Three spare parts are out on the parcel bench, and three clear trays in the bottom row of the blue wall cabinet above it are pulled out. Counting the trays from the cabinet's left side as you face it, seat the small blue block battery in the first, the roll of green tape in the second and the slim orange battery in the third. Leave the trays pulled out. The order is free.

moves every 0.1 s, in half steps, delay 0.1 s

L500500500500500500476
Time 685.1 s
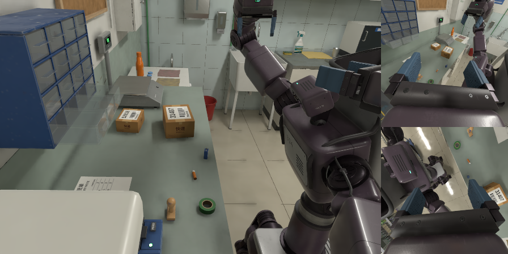C530 R556537472497590456404510528094e563554556 L572537374447507584585504553094e579603287

L494504507
L484508518497502499500
L469518538495504498500
L452526559493508499500
L441534573493508499500
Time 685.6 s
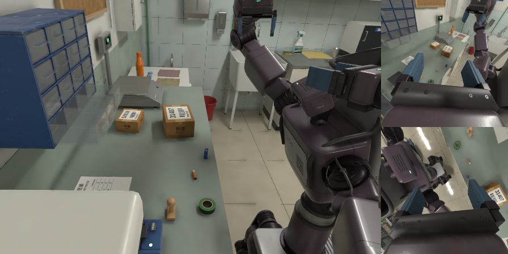C530 R556537472497590456404510528094e563554556 L566540382449511585586505551070e579601287

L435538580492510497500
L435538580492510497500e498456510
L438536576493508499500e467464519
L437536574493508499500e424480536
L432536579490510498500
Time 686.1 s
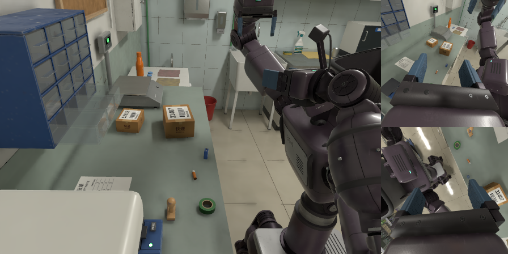C530 R556537472496590456404510528094e563554556 L551549402457518588590506543070e573593291

L430538584490510498500
L433538585490510498500
L437538583490510498500
L434540582490510498500
L431542581492508497500
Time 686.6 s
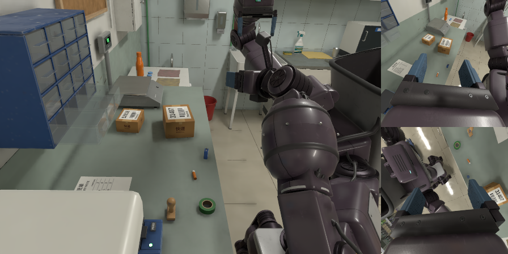C530 R556537472496590456404510528094e563554556 L534559423466527590594508533070e548592308

L432542583492508497500
L435542584490508498500
L437544583491510500500
L438548582492510497500
L440552582492508497500
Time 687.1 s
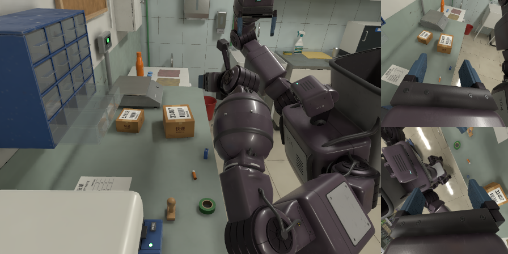C530 R556537472496590456404510528094e563554556 L519570443473534590596508526070e534595324

L447556583490508498500
L454562582488510499500
L459568580488512497500
L466576576488514497500
L479584571488514497500
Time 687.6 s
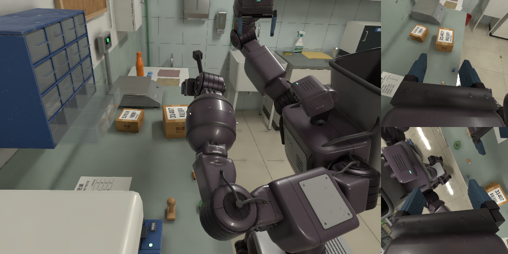C530 R556537472496590456404510528094e563554556 L507585464483543589599508515070e523602343

L494592564488514497500
L510596552485514496500e488530542
L527598541485514496500
L540600530488514497500
L548602524490512498500
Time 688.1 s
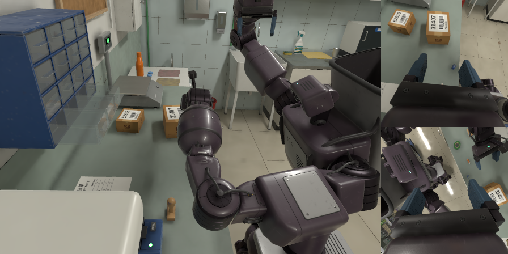C530 R556537472496590456404510528094e563554556 L511612479497555584600505500070e519613357

L548600520490510498500
L547602521490508498500
L544604524490510498500
L540604526489510496500
L531604525489510496500
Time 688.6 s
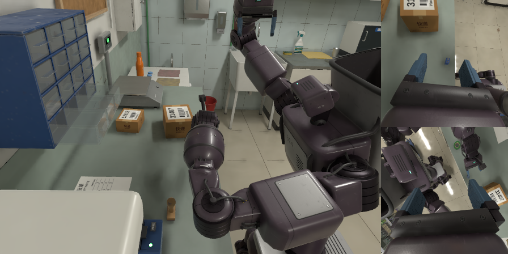C530 R556537472496590456404510528094e563554556 L522636484505561579600503492070e519623361

L523600527490510498500e503540531
L518588525490510498500e503532531
L511562519493506499500e503522525
L505538511497504499500
hold
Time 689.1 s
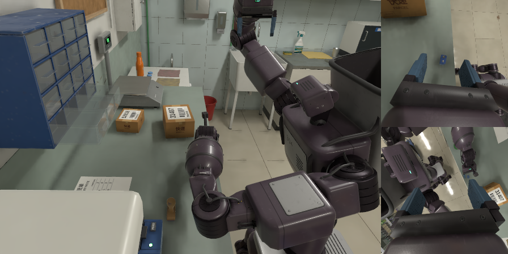C530 R556537472497590456404510528094e563554556 L527658490512566574599500484070e520634369

L500504500
hold
hold
L501510506497500499482
L502524514
L506540524
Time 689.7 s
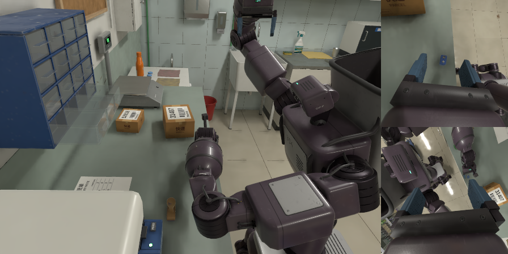C530 R556537472497590456404510528094e563554556 L527660491512567573599500484070e520634370

L506548528
L507544525
L505536520
L502524514
L501516508
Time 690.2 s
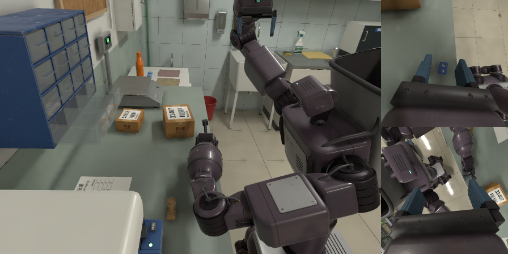C530 R556537472497590456404510528094e563554556 L529670497512567573599500484052e522641376

L502508504
hold
L500500500
L500500500500502500460
L500500500500502500460
L500500500500500500460
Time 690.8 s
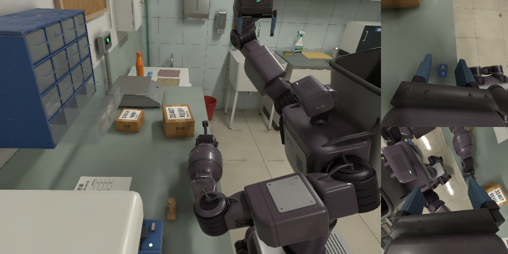C530 R556537472497590456404510528094e563554556 L529671498513567573599500483052e522641377

hold
L500500500500500500462
hold
hold
hold
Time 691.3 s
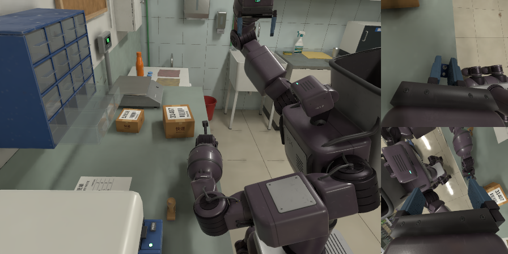C530 R556537472497590456404510528094e563554556 L529671498513567573599500483017e522641377

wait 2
L500488500
L500472500500498500500
L498444501500494500500
L497422499500488500500
L488404492498480501500
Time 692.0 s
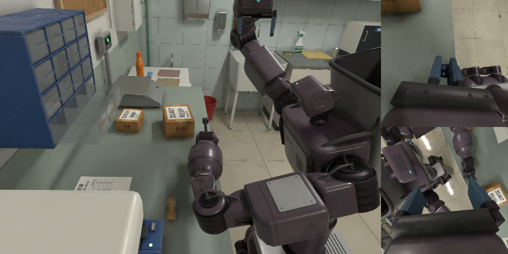C530 R556537472497590456404510528094e563554556 L529666498512567573599500485017e521639377

L480400480498472501500
L465402465500468500500
L454410451500468500500e492442458
L443420440499468498500e497446449
L439428433499470498500e501450443
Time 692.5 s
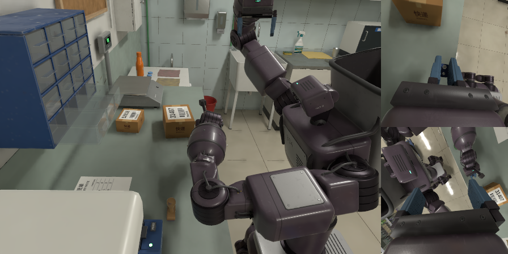C530 R556537472497590456404510528094e563554556 L522642491494568573600500509017e518624372

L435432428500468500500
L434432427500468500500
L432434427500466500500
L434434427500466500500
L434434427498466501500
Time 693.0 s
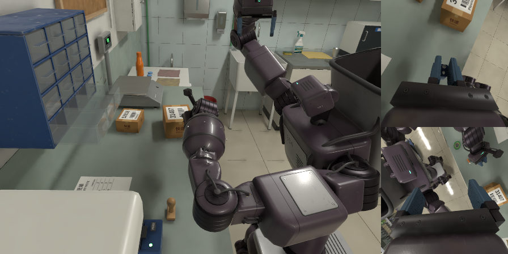C530 R556537472497590456404510528094e563554556 L505624473474568568593499537017e519612357

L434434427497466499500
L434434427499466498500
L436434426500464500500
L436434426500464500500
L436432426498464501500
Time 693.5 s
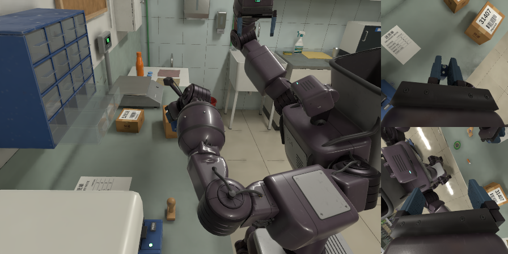C530 R556537472497590456404510528094e563554556 L485605452453569555575499566017e523599345

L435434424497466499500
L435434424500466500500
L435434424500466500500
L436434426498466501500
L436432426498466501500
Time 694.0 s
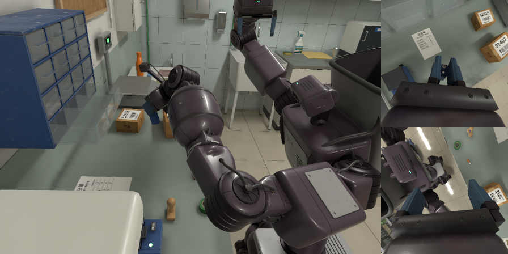C530 R556537472497590456404510528094e563554556 L470590435440569540554499584017e525591342

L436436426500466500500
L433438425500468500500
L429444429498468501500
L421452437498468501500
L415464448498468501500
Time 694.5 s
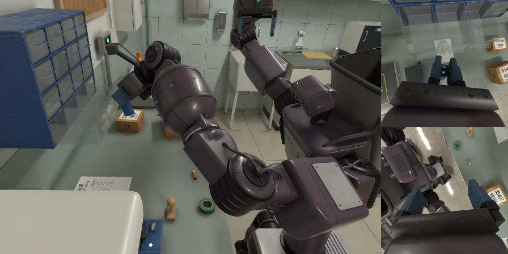C530 R556537472497590456404510528094e563554556 L452573416431570520527500596017e527581344

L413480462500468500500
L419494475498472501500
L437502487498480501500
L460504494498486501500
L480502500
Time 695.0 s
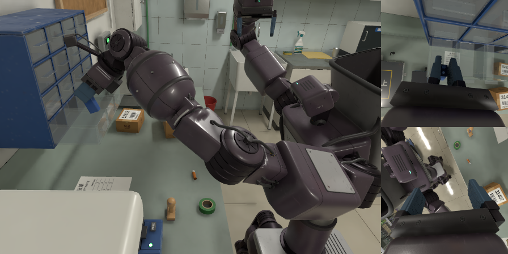C530 R556537472497590456404510528094e563554556 L431569407429571501502500600017e525576359

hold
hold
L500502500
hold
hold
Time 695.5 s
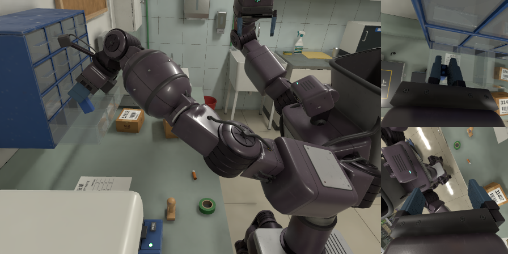C530 R556537472497590456404510528094e563554556 L428569407429570499499501600017e524575362

L498510501
L497524499501500502500
L495542498
L495554498503498501500
L496560502
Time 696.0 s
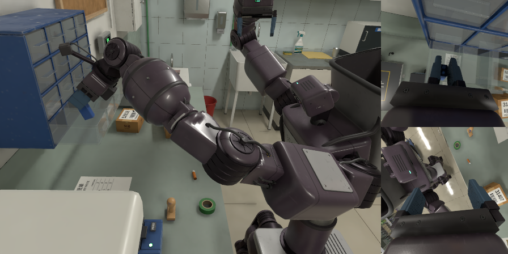C530 R556537472497590456404510528094e563554556 L428575406428570499499500600017e524578359

L496558502501500502500
L497550499
L497542499
L498528501
L498520501500500500515
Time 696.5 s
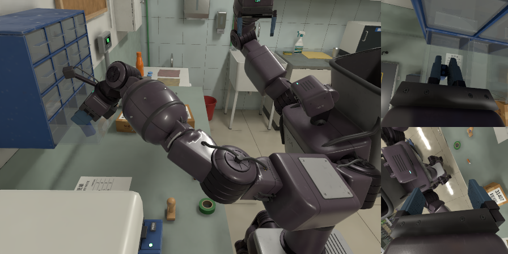C530 R556537472496590456404510528094e563554556 L427587406427568500499499600017e523586354

L498520501499500498500
hold
hold
hold
L504494500
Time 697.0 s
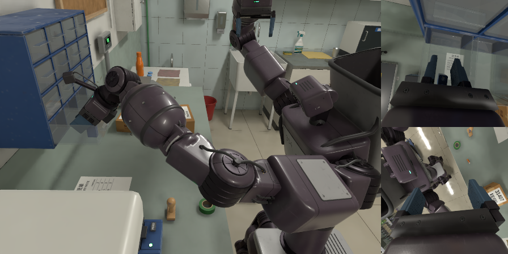C530 R556537472497590456404510528094e563554556 L427590407428569499499500600032e522587353

hold
hold
hold
hold
hold
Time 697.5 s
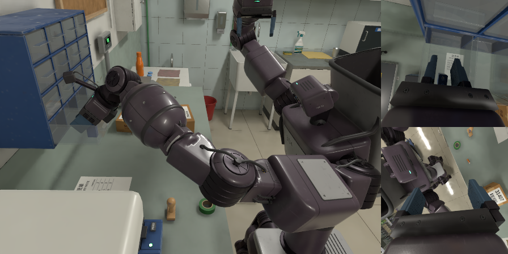C530 R556537472497590456404510528094e563554556 L427590407428569499499500600032e522587353

hold
hold
L498504501
hold
L500500500
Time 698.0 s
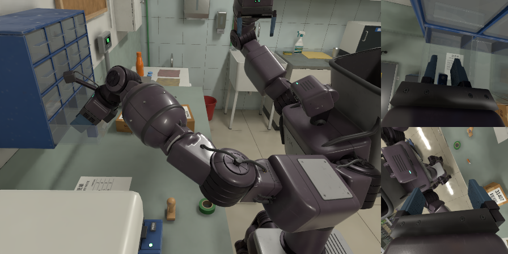C530 R556537472497590456404510528094e563554556 L427590407428569499499500600032e523587353

hold
hold
R494514501498498501476 L500492500
R487532499 L503480501
R477558502496496502500 L503462503
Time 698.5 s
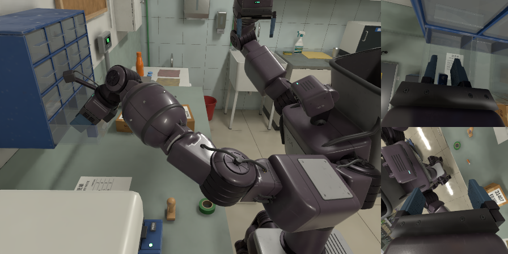C530 R555539472497590456404510527094e563555557 L427589406428569499499500600032e522587354

R468578501494492501500 L503450503499500498500
R462594499492490501500 L507442501
R461598500490490502500 L516440502
R461598500491492504500e520548539 L539446498
R461598500493492503500e522540534 L561454499
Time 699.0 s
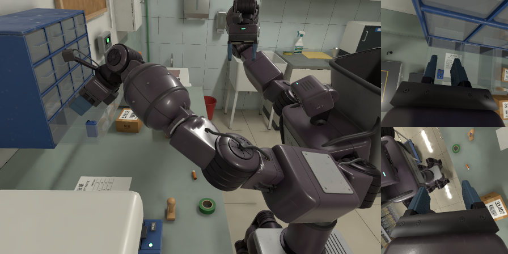C530 R545563472498586449402509519070e566569567 L431574407428569499499500600032e524579356

R462600499492490501500e519538529 L583470495501500502500
R460600498492490501500e513538525 L596480490502498504540
R459600501493490503500e510538522 L600494475500498504540
R459598501493492503500e510532517 L598500458500500504540
R461598500490492502500 L589508438499500503540e550502405
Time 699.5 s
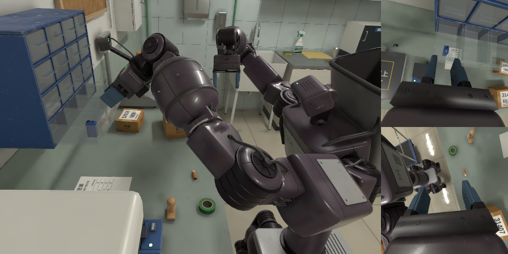C530 R535589472501582443401508510070e569578574 L455569402425566499498500600044e531577337

R461598500490490502500 L581512426501500502540
R461600500491490504500 L572514417501498502535
R461600500493492503500 L568520412499498503500
R460600498492492501500 L562520409499500503500
R461600500492490501500 L564520408499500503500
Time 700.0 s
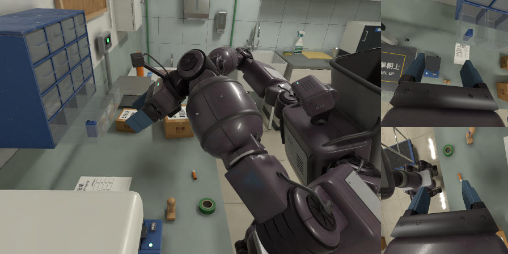C530 R525612472504578437400506502070e569585576 L472572383423564498497500600084e544579318

R462600499493492503500 L563516410
R464600499493492503500 L558516419501500502500
R467600495493492503500 L542514437501500502500
R470602492492492501500e469552490 L528510459
R473604488492490501500e468552488 L512504482
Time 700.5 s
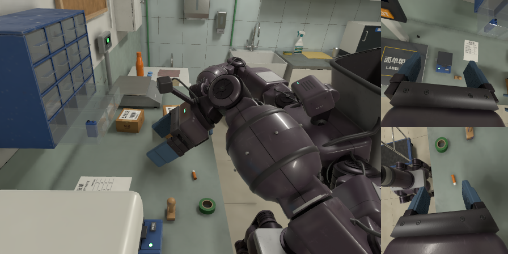C530 R515641471508572431400504493070e561600575 L486576362421562498498500600094e566583297

R480604485493490503500 L504502494500500500500
R488598479491490504500
R496590476491492504500
R497570479495494502500
R502546484496496502500
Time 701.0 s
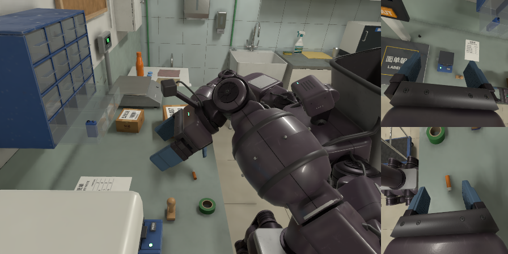C530 R512664466512568427401501485070e555613572 L486576361421562498498500600094e568583297

R501520493498498501500
R502506499
hold
hold
R499512492500500500472
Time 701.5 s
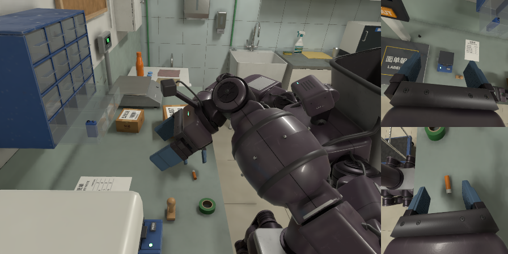C530 R513668465512567427401500483070e553617570 L486576361421562498498500600094e568583297

R497526484
R498540477
R497542475499498498500e478524481
R500532480
R501518487498500501500
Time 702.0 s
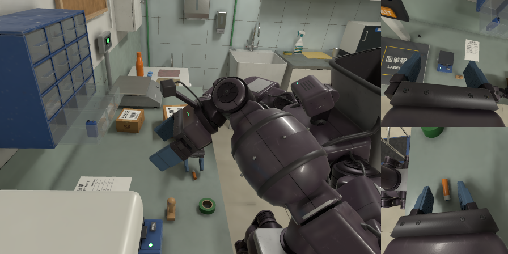C530 R512676460514567427402501482042e549623566 L486576361422562498498500600094e567583297

R502508495
hold
R499502498
R499502498500500500460
R499502498500500500460
R500502500500500500460
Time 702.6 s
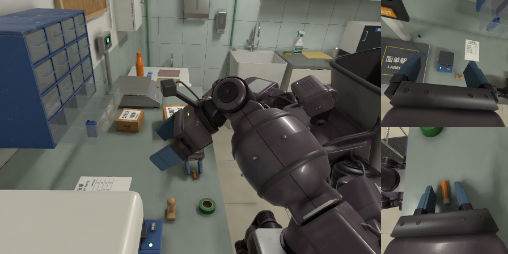C530 R512677459513566426402500483042e549623566 L486576361421562498498500600094e568583297

hold
hold
R499502498500500500469
hold
hold
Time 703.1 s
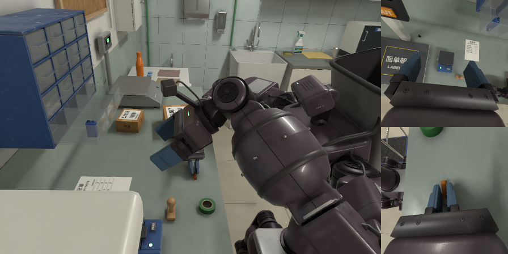C530 R512677459513566426402500483013e549623566 L486576361421562498498500600094e567583297

hold
R500502500
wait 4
R500490500
R500474500
R497444499503504501500
R497422499505508502500
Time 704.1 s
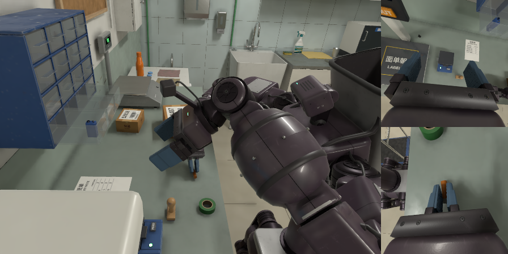C530 R512674459513566426401500483013e549622566 L486576361422562498498500600094e567583297

R488404499508516503500
R479398498510520502500
R466396498511522504500e496428495
R454400494511522504500e490434487
R442402493511522504500e485444481
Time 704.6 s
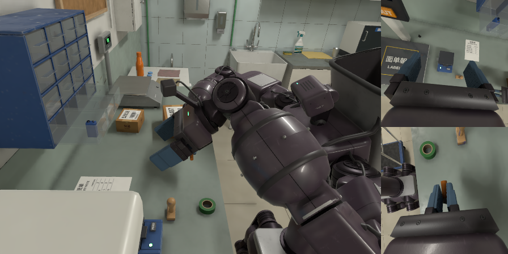C530 R507649459500572431400498499013e549607567 L486576361421562498498500600094e567583297

R436406494510520502500e480452474
R431410494511520504500
R429410493511522504500
R429408493511524504500
R430408494511524504500
